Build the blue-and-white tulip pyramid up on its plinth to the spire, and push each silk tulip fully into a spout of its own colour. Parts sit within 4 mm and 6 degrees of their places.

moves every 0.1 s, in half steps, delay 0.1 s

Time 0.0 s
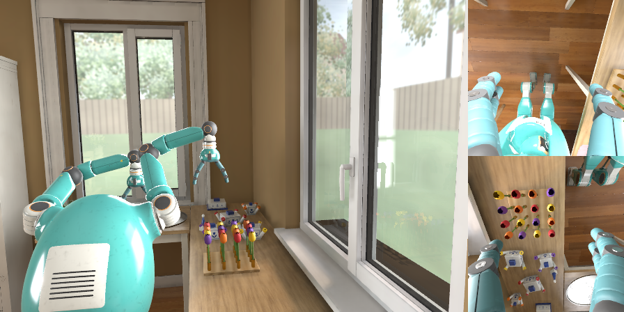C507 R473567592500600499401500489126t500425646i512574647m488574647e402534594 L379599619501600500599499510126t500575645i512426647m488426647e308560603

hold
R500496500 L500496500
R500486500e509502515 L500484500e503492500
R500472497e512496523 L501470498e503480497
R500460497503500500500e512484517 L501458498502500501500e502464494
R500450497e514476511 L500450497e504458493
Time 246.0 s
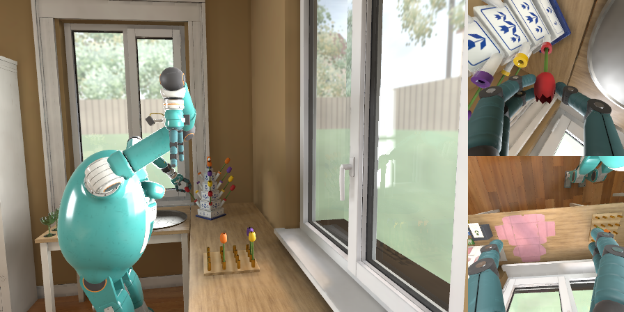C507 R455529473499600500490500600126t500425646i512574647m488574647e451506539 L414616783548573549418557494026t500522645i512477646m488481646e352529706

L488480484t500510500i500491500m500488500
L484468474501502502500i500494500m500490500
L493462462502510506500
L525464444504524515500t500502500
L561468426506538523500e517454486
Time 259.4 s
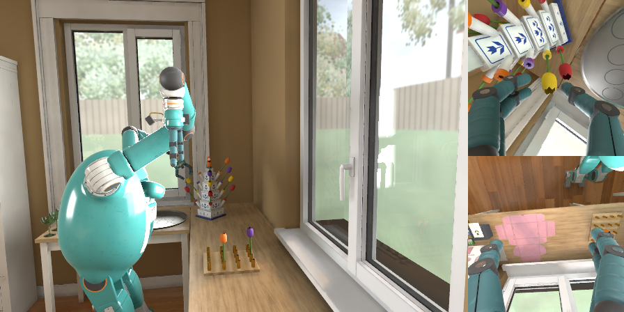C507 R455529473500600500490500600126t500425646i512574647m488574647e451506539 L419589772537582544416550478045t500532645i512470646m488470646e348513699

L575476402503550520500
L575480399504548517500
L575484399505548516500e515508509
L576488396504546515500e520514515
L574490394503546513500e528514516
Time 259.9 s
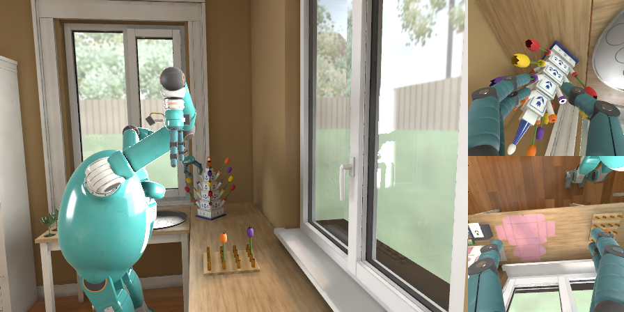C507 R455529473499600500490500600126t500425646i512574647m488574647e451506539 L439583744539587530409534522046t500532645i512469646m488469646e349512698

L572490394504546512500e533516519
L570496393505546509500
L569496391503544507500
L568502389505544509500
L565502389505546506500
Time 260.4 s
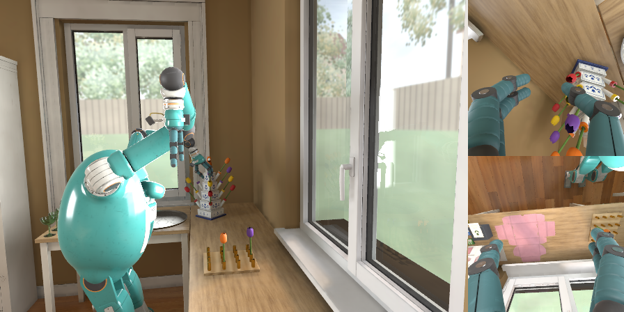C507 R455529473499600500490500600126t500425646i512574647m488574647e451506539 L458582714540590517423523560046t500532645i512469646m488469646e359517704

L564504388504546505500
L561506387505546503500
L560508386505544503500
L558510384504544502500
L557512385503544500500e593538495
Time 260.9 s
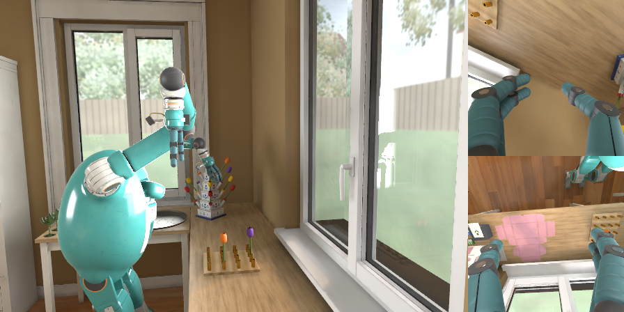C507 R455529473500600500490500600126t500425646i512574647m488574647e451506539 L475584682541591503455517588046t500532645i512469646m488469646e380528709

L554516385504544499500e592534488
L551518385506544498500e593534479
L550520383505544496500e593534472
L547522383505544496500
L546532384505544496500
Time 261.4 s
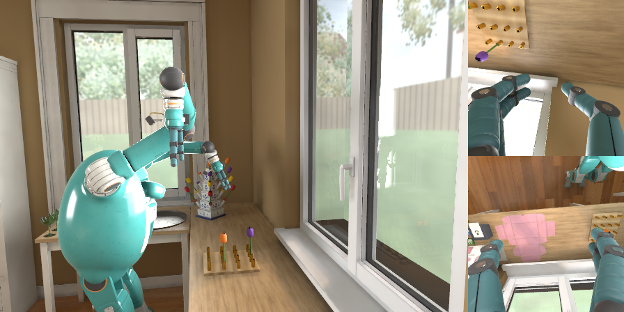C507 R455529473500600500490500600126t500425646i512574647m488574647e451506539 L490588650541591490496512599046t500532645i512469646m488469646e406537704

L547528383505544493500
L543534384504544492500
L541540385504544492500
L541546388505544491500e567532436
L539554392504542489500e560534434
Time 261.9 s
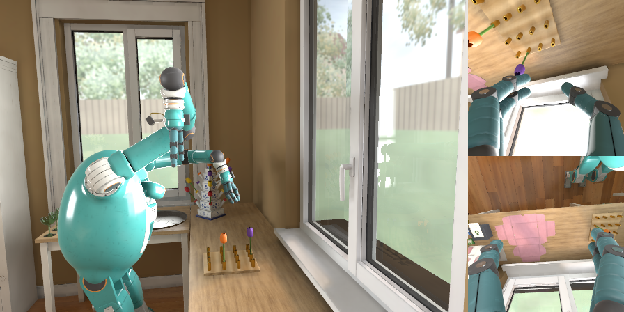C507 R455529473500600500490500600126t500425646i512574647m488574647e451506539 L502598617539589477538507592046t500532645i512469646m488469646e429548690

L538558403501538489500e548540438
L533562420503534490500
L528554445502522493500
L519544469500510497500
L510524487500504497500
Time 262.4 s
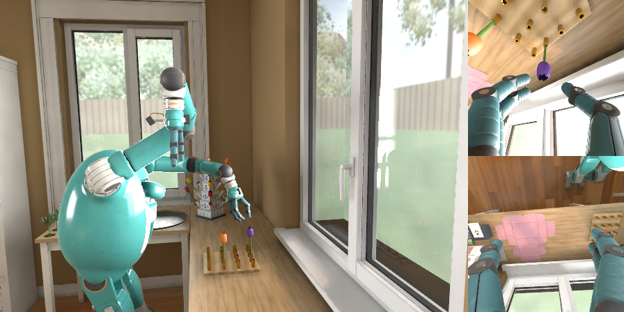C507 R455529473499600500490500600126t500425646i512574647m488574647e451506539 L511613595538587469563500577046t500532645i512469646m488469646e442558673

hold
hold
hold
L506516495
L511532488
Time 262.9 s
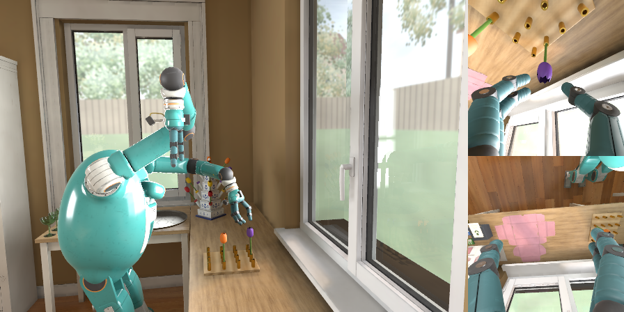C507 R455529473500600500490500600126t500425646i512574647m488574647e451506539 L512615594539587468564500577046t500532645i512469646m488469646e443560672

L513542484
L516542485t500497500i500503500m500503500
L516536488t500496499i500502500
L511526491t500497500
L506514495t500496500i500504500m500504500
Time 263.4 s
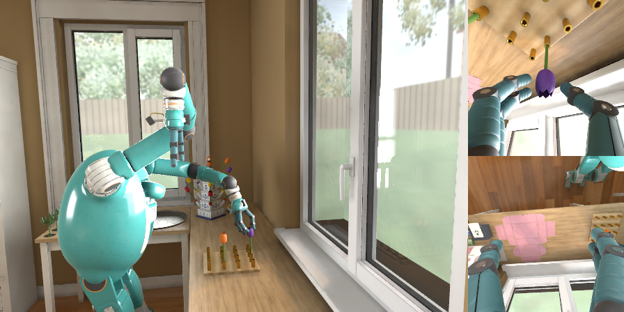C507 R455529473499600500490500600126t500425646i512574647m488574647e451506539 L516626591538587468564500577041t500529645i512471646m488471646e445566666

Lt500496501m500504501
Lt500496500m500504500
Lt500496500i500504500m500505500
Lt500495500i500504501m500506500
hold
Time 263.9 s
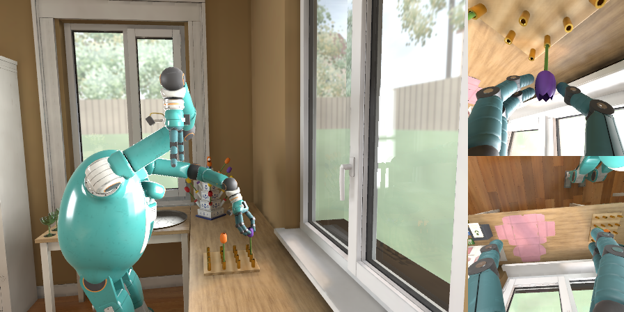C507 R455529473500600500490500600126t500425646i512574647m488574647e451506539 L516627590539587468564500577031t500524645i512475646m488476647e445567665

Lt500495500i500504500m500505500
Lt500498500i500501500m500505500
Lt500501500m500502500
Lt500494498i500505499m500505499
Lt500487495i500510497m500508497
L500496500
L500474500m500509497
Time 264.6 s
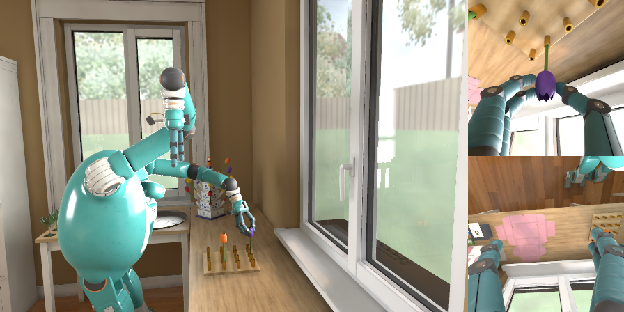C507 R455529473499600500490500600126t500425646i512574647m488574647e451506539 L516627590539587468564500577024t500521645i512478647m488481647e445567665

L500450500t500488496i500510497m500509497
L498440507
L495442519
L486448552m500510497
L476456586t500487496i500511497e461466572
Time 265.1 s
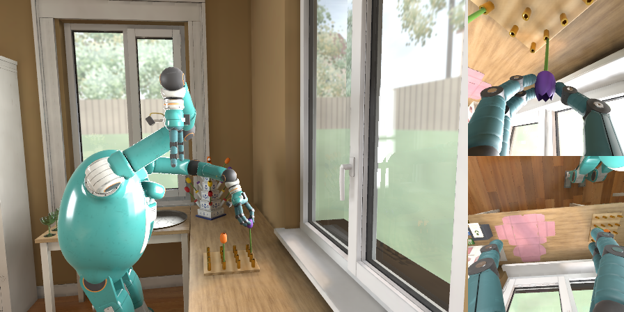C507 R455529473499600500490500600126t500425646i512574647m488574647e451506539 L516615592539587468564499577023t500520645i512478647m488482647e445561668

L468460607t500486495m500511496
L463458614498500501500t500485495i500512497
L460460616t500484494i500513496m500512495
L457462616
L456462615500498500500
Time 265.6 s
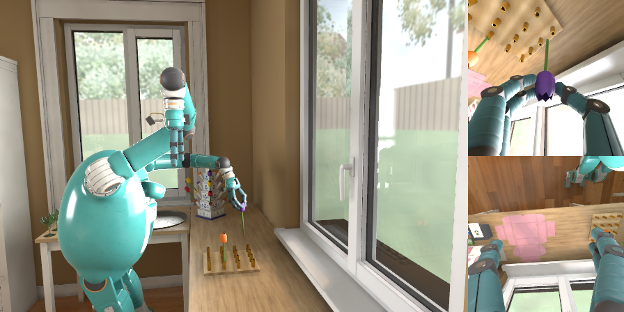C507 R455529473499600500490500600126t500425646i512574647m488574647e451506539 L507603620539586468564500577022t500520645i512478647m488482647e429552690

L453462614500496500500
L452464613502492499500
L449464612500486497500
L448464611500482497500e399446534
L445466611500482497500
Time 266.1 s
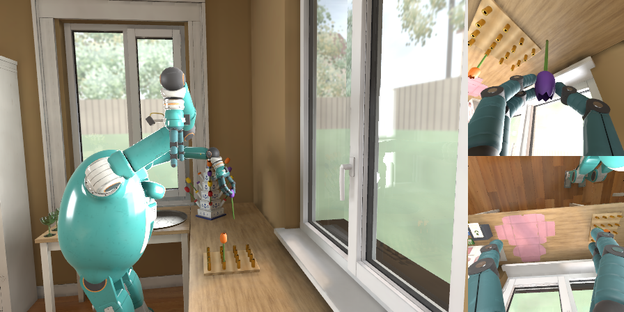C507 R455529473499600500490500600126t500425646i512574647m488574647e451506539 L494592652542586471558499581022t500520645i512478647m488482646e404543706

L444466609499482496500
L442468610499480496500
L441468609498478494500
L440470607498478494500
L438472608498478494500
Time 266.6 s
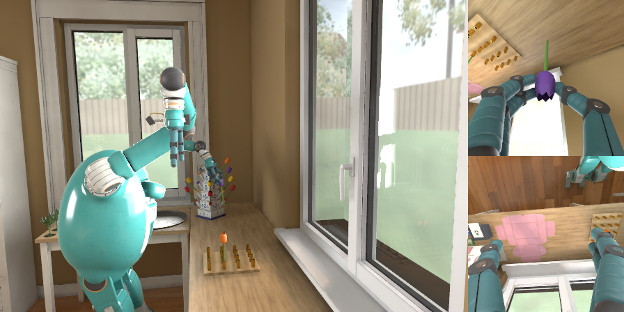C507 R455529473499600500490500600126t500425646i512574647m488574647e451506539 L478583683551583479542497591022t500520645i512478647m488482646e375526708

L435472608498476494500
L434472606497476493500e428460471
L434472606497476490500e435474473
L433474605497474490500e440482473
L430478605495474491500
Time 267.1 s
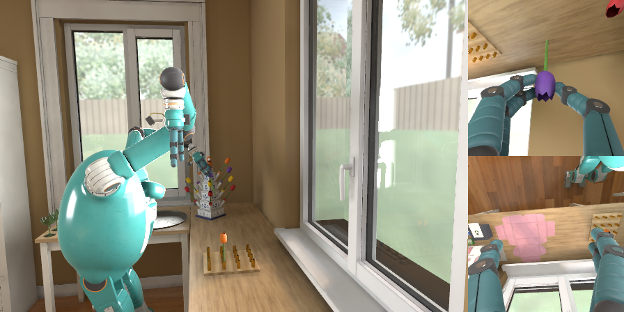C507 R455529473500600500490500600126t500425646i512574647m488574647e451506539 L461575713561579490520497598022t500520645i512478647m488482646e354513701

L429478603496474488500
L428478601494472487500
L426480603494472487500
L425484601493472485500
L423486600492472483500e466526496
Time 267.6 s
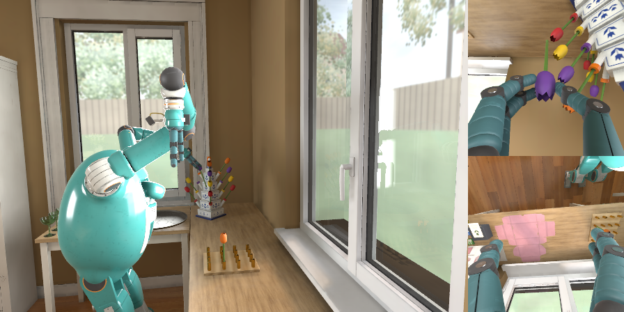C507 R455529473500600500490500600126t500425646i512574647m488574647e451506539 L441569742570571503494501600022t500520645i512478647m488482646e342513695

L421486599492470483500e472530500
L419488601489468480500
L421494596490468478500
L426500590488468476500
L434506578488470476500
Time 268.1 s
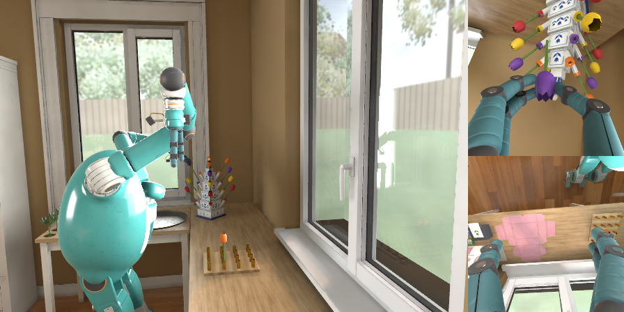C507 R455529473499600500490500600126t500425646i512574647m488574647e451506539 L419565770579558519467514593022t500520645i512479647m488482646e335521695

L458510554491474479500
L483514529492480483500
L496510511495490491500
hold
hold
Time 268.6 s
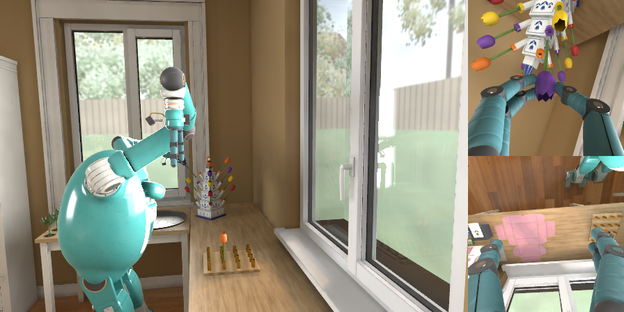C507 R455529473499600500490500600126t500425646i512574647m488574647e451506539 L409567783583546531453529583022t500520645i512479647m488482646e333528697

L500500500
L501502502
L509514505497502505500
L518526506495502509500
L519528505496502508500
L515524503
